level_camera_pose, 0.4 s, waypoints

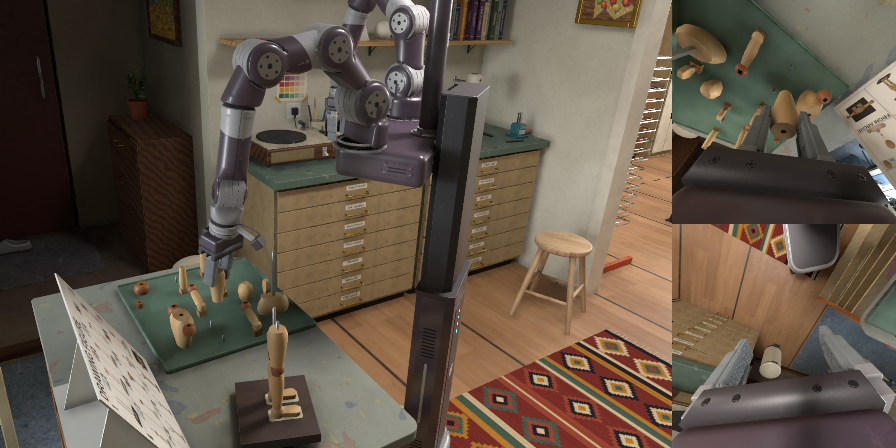R 25 440 1836, 0 100 0, -38 0 -92, 94. L -250 623 1148, -18 98 11, -52 -1 -85, 38. Base. Camera 799, 2 39 92, 100 -4 0
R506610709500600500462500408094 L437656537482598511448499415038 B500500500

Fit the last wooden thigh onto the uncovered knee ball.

L456636508485598514429499429033
